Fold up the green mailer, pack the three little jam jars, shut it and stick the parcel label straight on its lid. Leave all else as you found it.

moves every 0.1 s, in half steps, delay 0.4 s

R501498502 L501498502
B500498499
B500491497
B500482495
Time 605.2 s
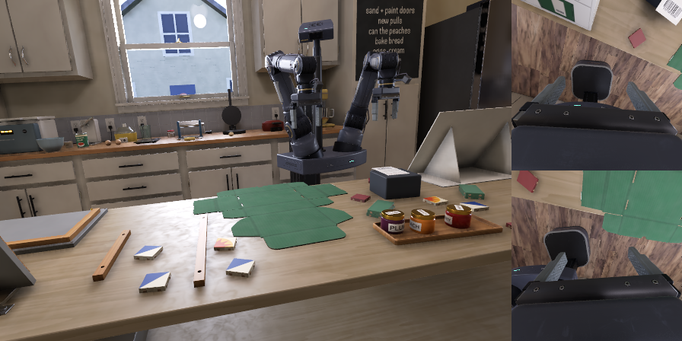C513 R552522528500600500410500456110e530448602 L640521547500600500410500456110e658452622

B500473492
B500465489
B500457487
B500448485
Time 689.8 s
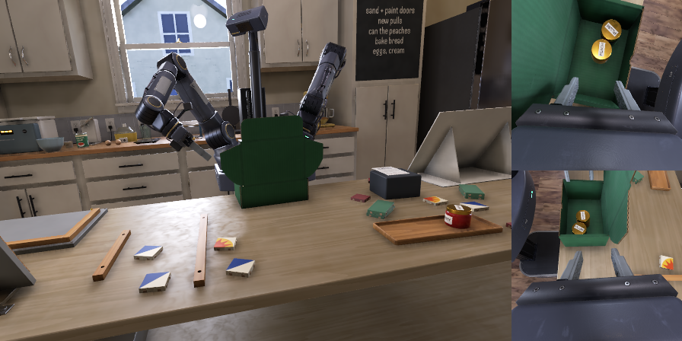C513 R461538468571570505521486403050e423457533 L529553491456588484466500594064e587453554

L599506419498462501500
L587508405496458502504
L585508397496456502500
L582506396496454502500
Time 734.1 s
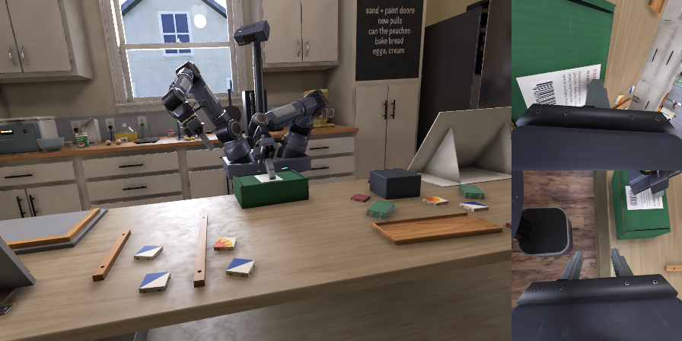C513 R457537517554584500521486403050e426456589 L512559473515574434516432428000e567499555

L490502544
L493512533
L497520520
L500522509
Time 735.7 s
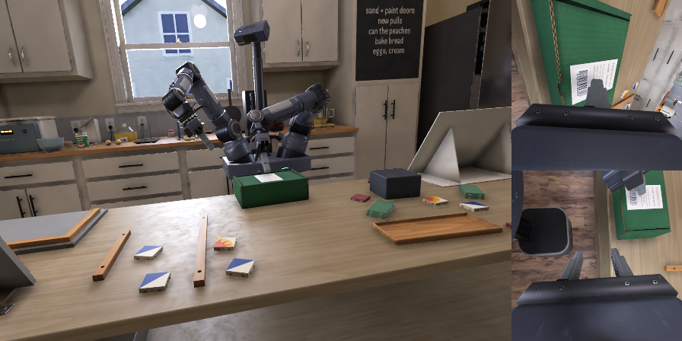C513 R457537516554584500521486403050e426456589 L508557490514574434516433428000e570492558

hold
L503482501e505500502
L507454505503500501510
L525430525
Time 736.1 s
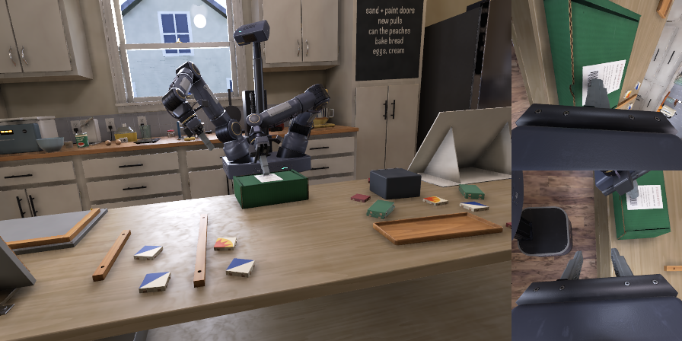C513 R457537516554584500521486403050e426456588 L508560492515573434517432428000e569493558

L545428553500500500523
L562436573
L569444581500500500532
L575446587e578446564
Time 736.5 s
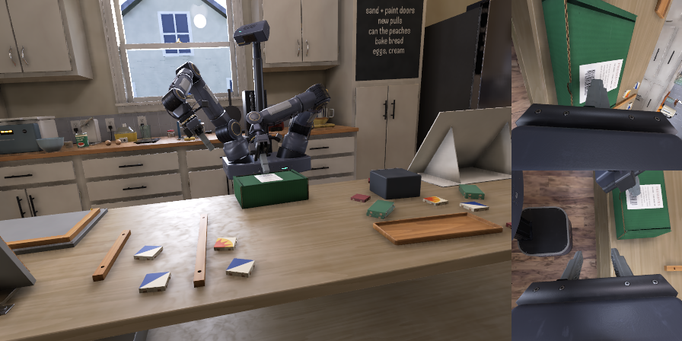C513 R457537516554584500521486403050e426457588 L508556492515574434517433428000e570492558

L575448587502500499517e575450571
L577448588e573448583
L573450583e565450590
L548468554
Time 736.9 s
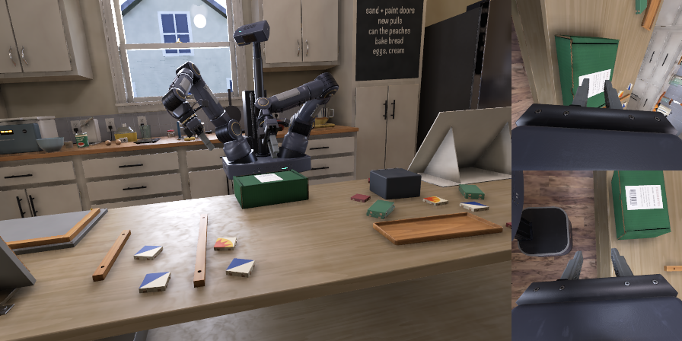C513 R457537516554584500521486403050e426457589 L519543505514574434516433428033e583480568

L519488522
hold
hold
hold
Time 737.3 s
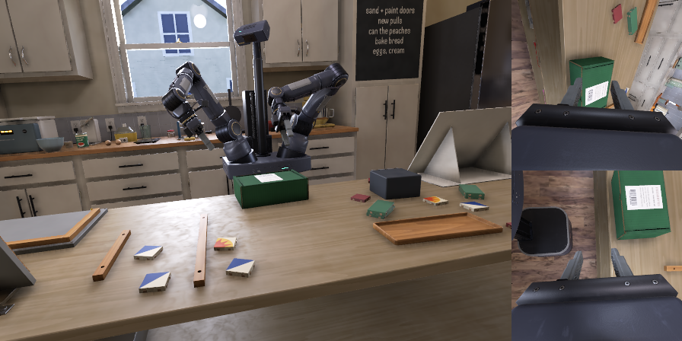C513 R457537516554584500521486403050e426457588 L533534520514574434516433428050e598469584

L502498504
hold
hold
hold
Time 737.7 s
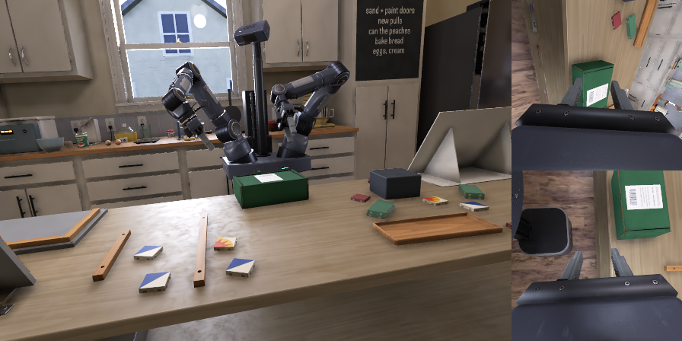C513 R457537516554584500521486403050e426457588 L537531524515574435516433427050e600468587

hold
hold
hold
hold
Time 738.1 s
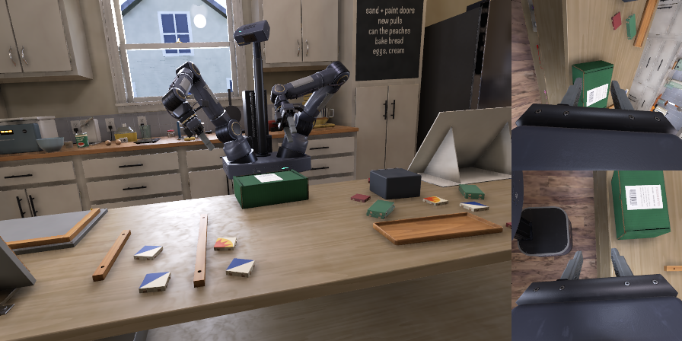C513 R457537516554584500521486403050e426457588 L537531524515574435516433427050e600468587

hold
hold
hold
hold
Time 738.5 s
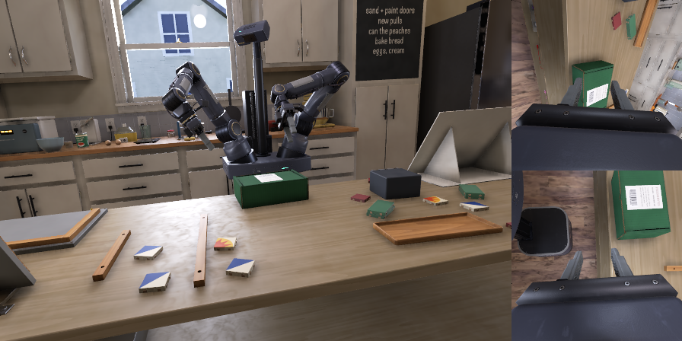C513 R457537516554584500521486403050e426457588 L537531524515574435516433427050e600468587

done
